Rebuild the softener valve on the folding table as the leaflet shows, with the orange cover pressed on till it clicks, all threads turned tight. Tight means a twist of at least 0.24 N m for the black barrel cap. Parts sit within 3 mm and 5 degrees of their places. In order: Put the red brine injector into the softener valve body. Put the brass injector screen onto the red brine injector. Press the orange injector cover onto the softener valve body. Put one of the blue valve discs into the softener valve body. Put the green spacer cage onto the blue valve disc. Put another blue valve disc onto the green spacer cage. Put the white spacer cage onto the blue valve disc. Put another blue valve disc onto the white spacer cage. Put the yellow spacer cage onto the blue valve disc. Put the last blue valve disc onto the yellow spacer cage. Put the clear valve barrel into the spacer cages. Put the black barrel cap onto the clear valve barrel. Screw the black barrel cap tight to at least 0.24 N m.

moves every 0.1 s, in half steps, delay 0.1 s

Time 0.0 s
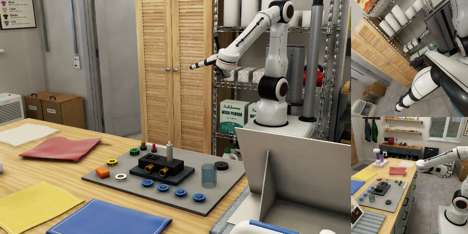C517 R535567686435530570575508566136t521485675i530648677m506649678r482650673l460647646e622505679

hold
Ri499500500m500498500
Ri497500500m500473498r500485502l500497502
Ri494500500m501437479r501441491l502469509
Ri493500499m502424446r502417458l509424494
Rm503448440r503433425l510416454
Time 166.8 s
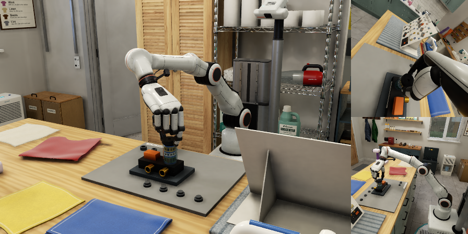C517 R492607540500600501564501423027t521533676i521600678m509562605r486557593l470556584e534568636

R500498503500510500500m500500495r500500496l501501496
R502498501500534500500t501517497i502483496m500500495r500500496l501501497
R502498501499556502500m500500496r500501496l501501497
R500498503499568502500m500500496r500501496l500501497
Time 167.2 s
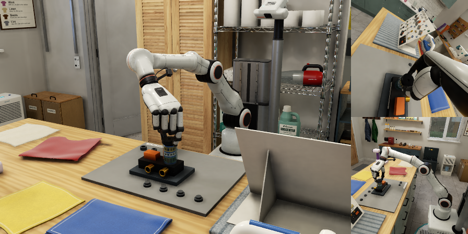C517 R492608539500600501554501416025t521534676i522599678m509562598r486557588l470557579e537564639

R500498503499572502500m500500496r500501496l500501497
R502498501497572503500m500500496r500501496l500501497
R503498503497570503500m500501496r500501496l500501497
R503498503497566503500
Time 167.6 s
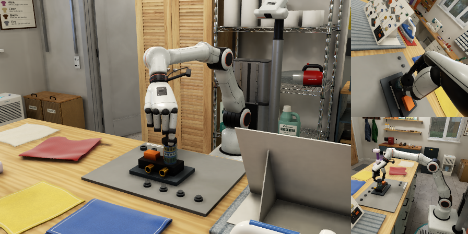C517 R492607539501600501498501400025t520534676i521599678m509562592r486558582l469559574e553551653

R502498501499564504500t503515497i502484497m500502498r499502498l500501498
R502498501499562504500
R502498501499560504500t503514497i502485497m500501499r499502499
R502498501500560503500i502486497
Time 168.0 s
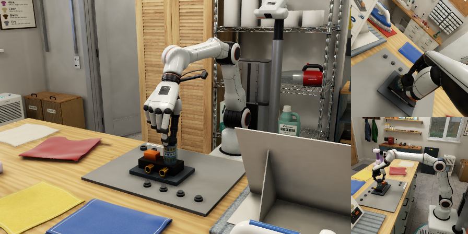C517 R492607539501600500457501410026t521534676i521599678m509564590r486560580l469560572e559549657

R502500501500562503500t502512497i501487497
R503500500500566503500t502511498i501488498
R503500500502572501500t502512498
R503500500502578501500t503514497i502485497
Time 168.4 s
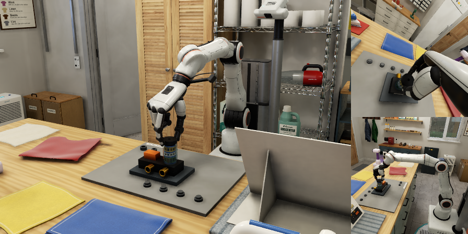C517 R492607539500600499416500446026t521534676i521599678m509564589r485561580l469560572e562549654

R503500500504580501500t503513498i502486497
R501500498504582501500t503512498i502487497
R501500498504578501500t502511498i501488497
R500498500503570500500t503511498
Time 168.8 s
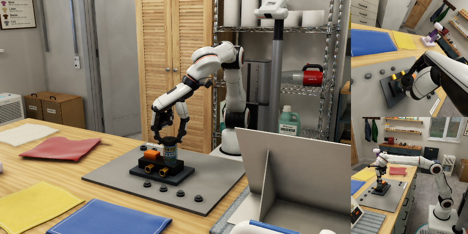C517 R491607539499600498400499504026t521534676i521599678m509564589r485561580l469560572e560556638

R500498500503560500500
R502498501503548500500t503513497i502486497
R502498501504544498500
R502498501504540498500t503513497i502485497
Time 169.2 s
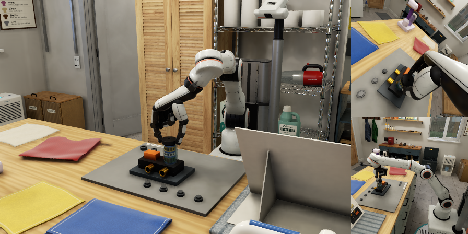C517 R491607539498600499411499546026t521534676i521599678m509564589r485561580l469560572e556568623

R503498500501524498500t502514497i502484497
R502498501t503514497
Rt504513498
Rt504512498i502485497
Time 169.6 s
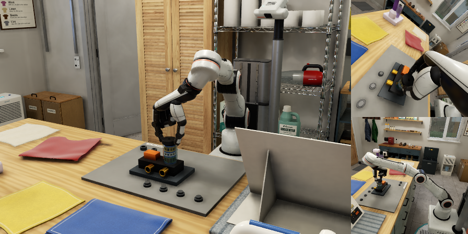C517 R491607539499600499419499558026t520535676i521600678m509564589r485561580l469560572e554574617

Rt502508499i501490498
R502498501500498500500t500502500i500497500
Rt499500500i500501500
R503498503500498500500t500499500
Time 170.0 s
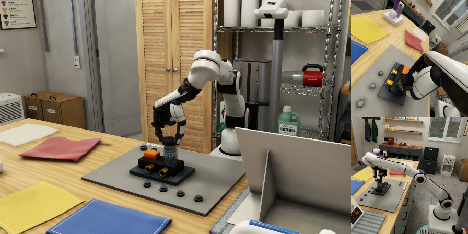C517 R491607539499600500418499558027t521534677i520601678m509564589r485561580l469560572e554574617

R502500501500496500500t500498500i501501500
R500498503500496500500t500497500i500502500
R500498503500492500500t500494500i500505500m500499503r500499502l500499502
R500498503500476500500m500499508r500499505l501498505
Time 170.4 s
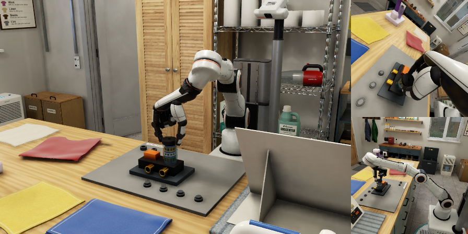C517 R491607538499600500417499555031t520532676i521604678m509564589r485561580l469560572e555572619

R500496503500460500500t501496500i501502500m500499508r500498505l501497508
R502496504497452500500m500500509r500498509l501499504
R502496504497442500500m500499508l501497505
R502496504497432500500r500499507l501498504
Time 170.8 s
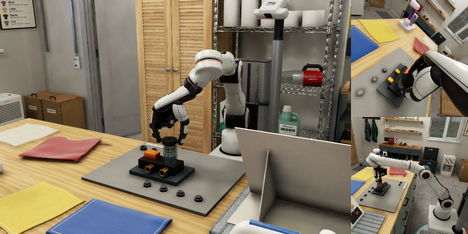C517 R491607538499600501405499532037t521527676i521607678m509562599r486558587l469557579e558563628

R502496504494424500500r500500503
R500496503494420500500m500500501r500500502l501500502
R502496504494420500500l500501502
R500496506494420500500
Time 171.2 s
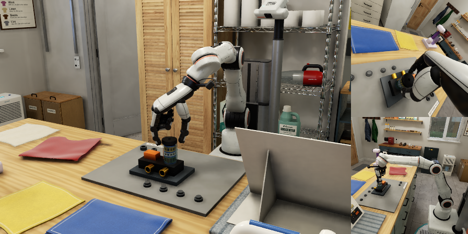C517 R492607538500600502405500469036t521527676i522607678m509562605r486557593l470555584e562550650

R498494506494424500500
R498494506496432499500
R499496504496438499500l501500500
R497496503496440499500
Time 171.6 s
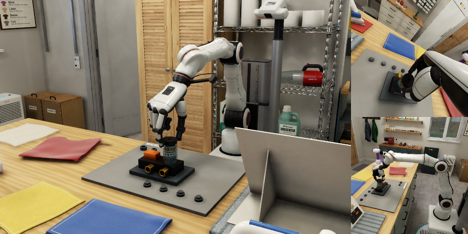C517 R492608539500600502436501423036t521527676i522607678m509562605r486557594l469556585e561548657

R496496505496440499500
R496496505497440500500
R499496504498440499500
R499498504498438496500
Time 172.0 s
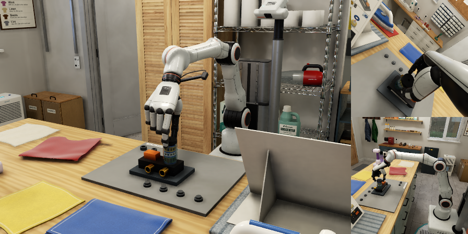C517 R492607539498600501477501403036t521527676i522607678m509562605r486557594l470556585e556550655

R497498503498432496500
R497498503500428497500
R497498503500426497500
R499500502500430497500
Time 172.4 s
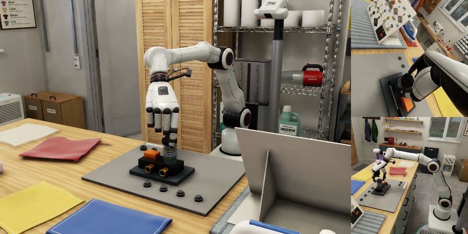C517 R492607539499600501529501404036t521527676i522607678m509562605r486557594l470556585e544557645

R497500503500436497500
R500500503503454497500
R500500503503482497500
hold
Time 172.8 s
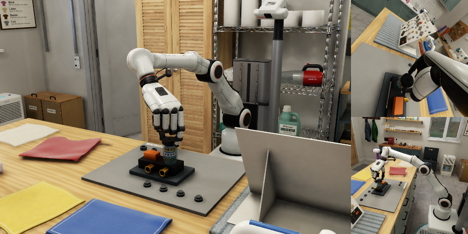C517 R491607539499600500564501423036t521527676i522607678m509562605r486557594l470556585e534567636

hold
Rt500501500i500498500
Rt500505500i500494500
hold
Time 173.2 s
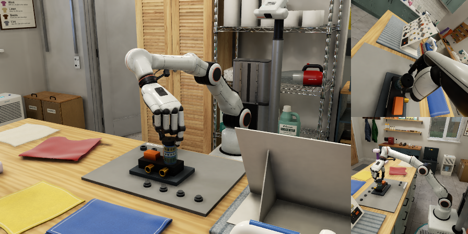C517 R491608539500600500564500423035t521527676i522606678m509562605r486557594l470556585e534568636

Rt500504500i500494500
Rt500504500i500496500
Ri500495499
Rt501509498i501489497m500500497r500501496l500500497
Rt501515497i502483496m500499495r500500496l501500496
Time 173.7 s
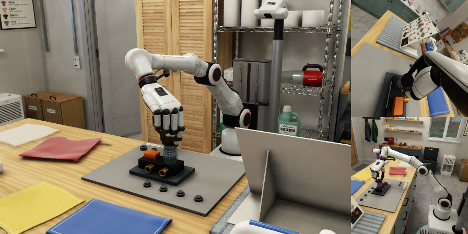C517 R491607539500600500564500423028t521532677i522600678m509562605r486557594l470556585e534568636

Rt501516496i502483496r500500496l501501496
R500498503500520500500t501517496i502482496m500500495r500500496l501501496
R502498501500546500500m500500495r500501496
R503498503499562502500t501516497m500500496r500501496l500501497
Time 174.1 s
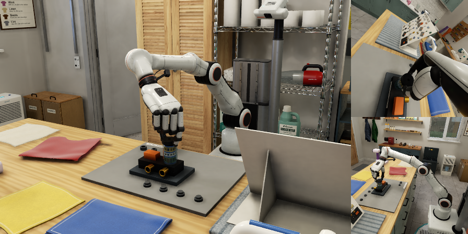C517 R491608539500600501555501417025t521534676i522599678m509561598r486557587l470557579e538563640

R503498503499572502500m500500496r500501496l500501497
R503498503499574502500m500500496r500501496l500501497
R503498503497570503500
R503498503497568503500m500501497r499501497l500501497
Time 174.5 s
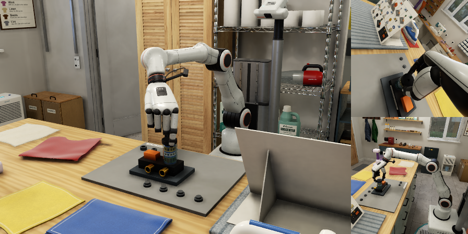C517 R492608539501600501512501401026t520533676i522599678m509561593r486558583l469558575e548554649

R503498503499564504500
R503498503500562503500t503516497m500502498r500502498
R502498501500560503500
R503498500500560503500
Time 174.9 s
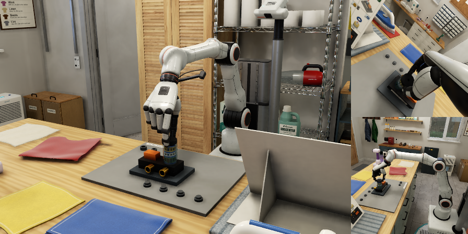C517 R492607539501600500463501407026t520534676i522599678m509563590r486559580l469559573e558549656

R504498501500562503500
R504498501500562503500
R503500500502568501500
R503500500503574503500
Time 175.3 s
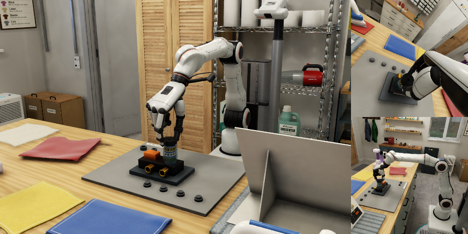C517 R491607539500600499421500439026t521534676i522599678m509563590r486560580l469559572e562548655

R503500500503580503500
R503500500503582503500
R501498498503582500500
R501498498503576500500
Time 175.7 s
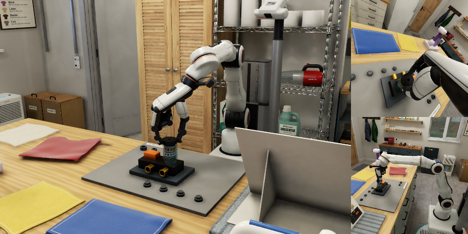C517 R491607539499600498400499496027t521534676i522599678m509563590r486560580l469559572e561554641

R501498498503566500500
R501498498504556498500i502484497m500501499r499501499
R500498500504548498500
R500498500503544500500t504514497
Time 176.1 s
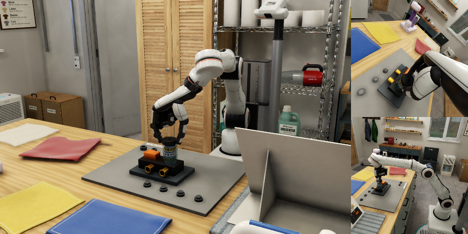C517 R491607539499600499409500542027t520534676i521600678m509564589r486561579l469559572e556566625

R503498500503532500500t504513498i502485497
Rt504511498i502487497
R502500501501502498500t504509498i501488497
Rt504507499i501489498
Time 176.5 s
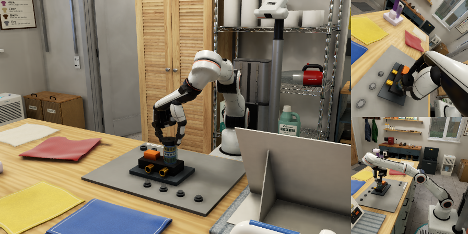C517 R491607539498600500419499558027t520534676i521600678m509564589r485561579l469559572e554574617

hold
Rt501504499i501495499
R502498501500498500500t499500500i501500500
R502498501500496500500t499499500i500501500
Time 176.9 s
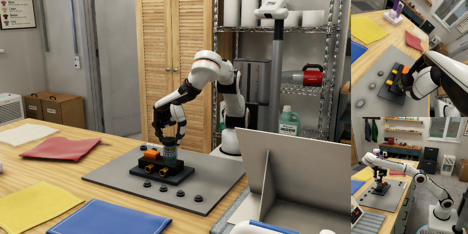C517 R491607539499600500419499558028t521534676i521601678m509564589r485561579l469559572e554574617

Rt500498500i500501500
R500498503498498499500t500498500i500502500
R500498503498496499500t500497500i500503500
R500496503500484500500t501495500i501505500m500498507r500499502l500499502
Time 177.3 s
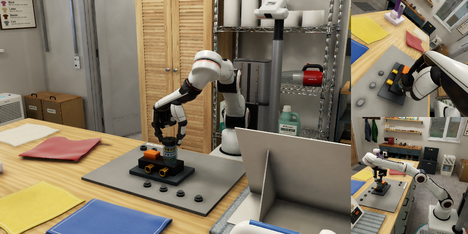C517 R491607538499600500417499556031t520532676i521604678m509564589r485561579l469559572e554572619

R500498503500466500500t501495500i500503500m500499508r500497509l501497507
R502498504499456502500i500501500m500500508r500498506l501498505
R502496504497448500500m499500508l502497505
R502496501497436500500i500499500m499499507r500498505l501498504
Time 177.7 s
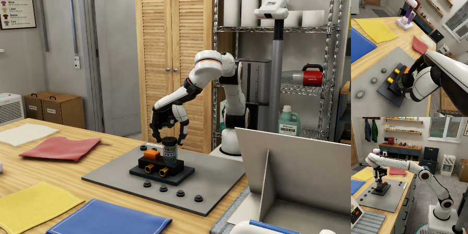C517 R492608539499600501405499532037t521527676i521607678m509563598r486558586l469556578e558561631

R500496503497428500500m500499506
R502496504497422500500m500500503r500498504l501500503
R500496506494418500500m500500502r500500503
R500496506494418500500l500501502
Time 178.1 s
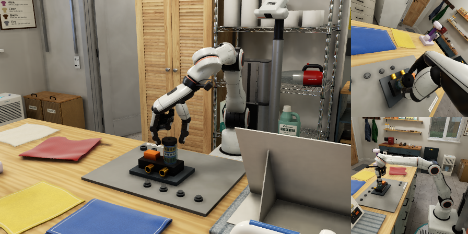C517 R492608539500600502403500476037t521526676i521607678m509562605r486556591l470554583e562551648

R500494506494422500500r500501502
R499494504494430500500
R499496504496436499500
R499496504496438499500
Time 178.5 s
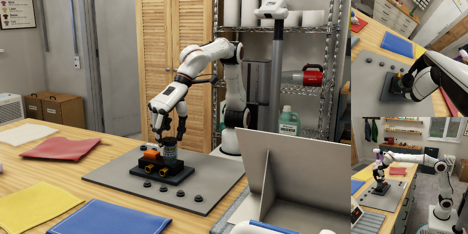C517 R492608539499600502431501427037t521526676i521607678m509562605r486557594l469555584e561548657

R497496503496440499500
R497496503496442499500
R497498503497440497500
R499498504498438499500
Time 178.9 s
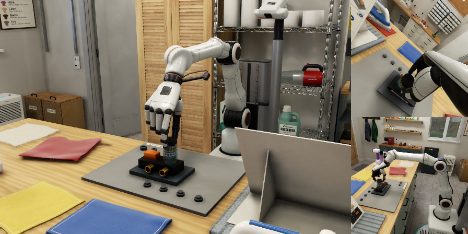C517 R492608539499600501471500404037t521526676i521607678m509562605r486557594l469555584e557549655

R497498503498434499500
R499498504500430497500
R497498503500428497500
R497498503500430497500
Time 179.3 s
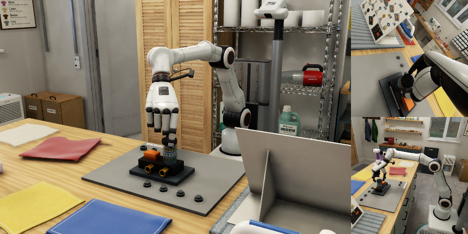C517 R492607539498600500522501402037t521526676i521607678m509562605r486557594l469555584e546556647

R497500503501432496500
R499500504503442497500
R500502503503468497500
hold
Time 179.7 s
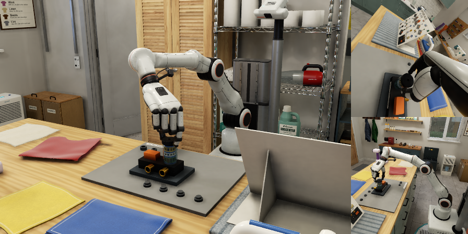C517 R491607539498600500563501422037t521526676i521607678m509562605r486557594l469555584e535567636

hold
hold
Rt500504501i500495500
Rt500505501i500494500
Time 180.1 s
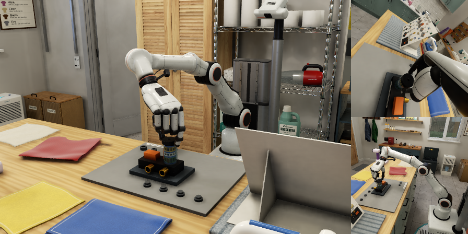C517 R491608540500600500564501423037t521526676i521607678m509562605r486557594l469555584e534568636

Rt500505500i500494500
Rt500501500i500498500
Rt501506499i501493499m500500499r500500499
Rt501513497i501487497m500500496r500500496l501501497
Rt501518496i502482496m500500495l501501496
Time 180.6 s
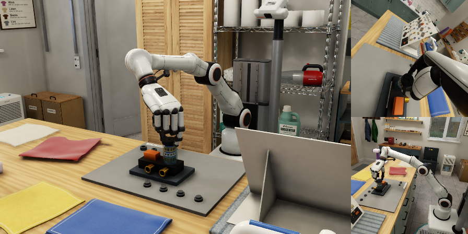C517 R491608539500600501564501423028t522532677i522601678m509562604r486557592l470556583e534568636

Rm500500495r500500496l501501496
R502496501500508500500t501517496i502482496m500500495r500500496l501501496
R502496501500532500500m500500496r500501496
R503496503500554500500m500500496r500501496l500501497
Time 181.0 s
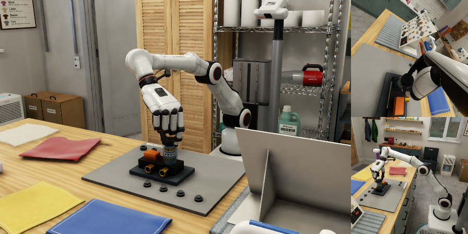C517 R491608539500600501555501417028t521532676i522600678m509562597r486557587l470557578e537564639

R503496503499566502500m500500496r500501496l500501497
R502496501497572503500m500500496r500501496l500501497
R502496501497574503500t503518497m500500496r500501496l500501497
R503496503497570503500
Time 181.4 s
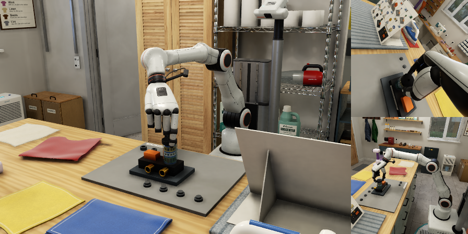C517 R492608539501600501512501401028t520532676i522600678m509562592r486558582l470558575e547555648

R503496503499566504500m500502498r499502498l500501498
R502498501499564504500
R502498501500560503500
R503498503500560503500
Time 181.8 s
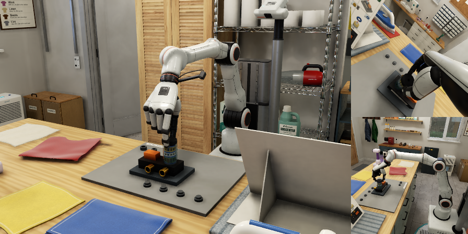C517 R492608539501600500457501409028t520533676i522600678m509564590r486560580l469560572e559549657

R502498501500558503500
R502498501500558503500
R503498500500562503500
R503498500503570503500
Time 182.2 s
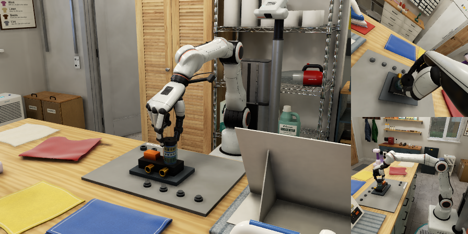C517 R492608539501600499426500433028t520533677i522601678m509564590r486560580l469560572e562548657

R503498500503578503500
R502498501503582503500
R502498501503580500500t505517496m500500499r500501499
R501498498503578500500
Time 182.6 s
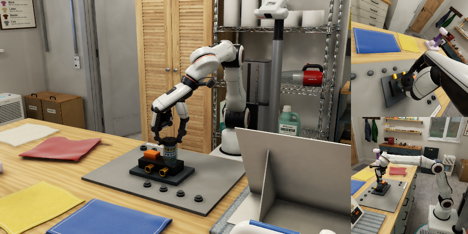C517 R491607539500600498401499486028t520533677i522601678m509564590r486560580l469560572e562551648

R501498498504574501500
R502498501504564501500
R502498501503550500500
R502498501504544498500
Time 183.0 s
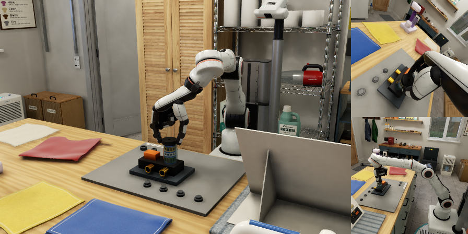C517 R491607539498600499409499541028t522534676i522601678m509564589r486561579l469560572e557564627

R502498501504540498500
R502498501501526498500
R502498501
hold
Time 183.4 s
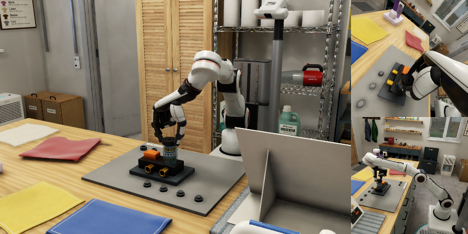C517 R491607539499600499419499559027t521534676i522601678m509564589r486561579l469560572e554574618

hold
R503498503500498500500t502511498i501486497
Rt500504499i500495499
R503498503500496500500t500499500i500501500
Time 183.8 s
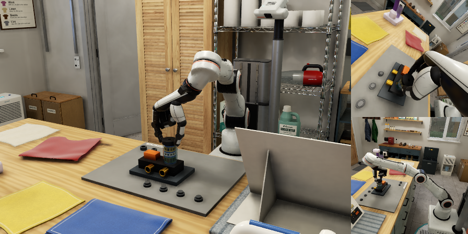C517 R491607539499600500418499558028t522534676i521602678m509564589r486561579l469560572e554573618

Ri500501500
R502496501500498500500t500498500i501501500
R502498501500494500500t499498500i500501500
R500498503500478500500t499495500i500503500m500499503r500499502l500499502
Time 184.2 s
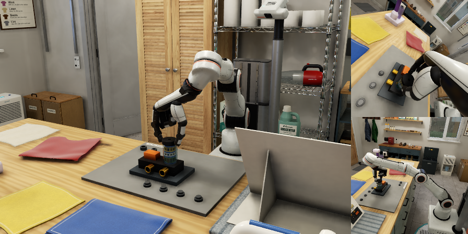C517 R491607538499600500416499555031t522532676i521605678m509564589r486561579l469560572e555572619

R502498504500460500500t500495500i500503500m500499508r500496505
R502496504498452499500i500502500m500497510r500497508l501497507
R500496503497444500500m500499510r500499505l501499504
R500498503497434500500i500499500m500500508r500500503l501498507
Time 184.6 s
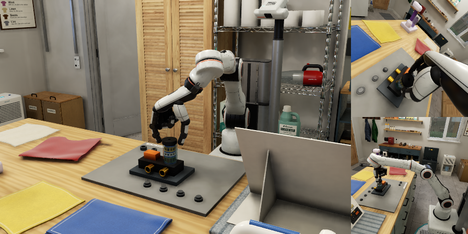C517 R491608538499600501402499522036t522527676i521607678m509561600r486557587l469557578e559560633

R502496504497426500500r500500503l501499506
R500496506494420500500l501498504
R500496506494418500500m500500501r500500503l501500502
R500496506494418500500m500500501r500500503l500500501
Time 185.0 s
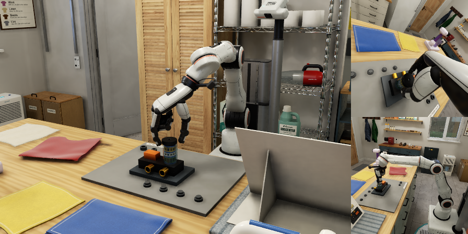C517 R492608539500600502407500463036t522527676i521607678m509562605r486557590l470555583e562550650

R499496504496424499500r500500503l500500501
R497494503496434499500r500500503
R497494503494440500500
R498496506496442499500
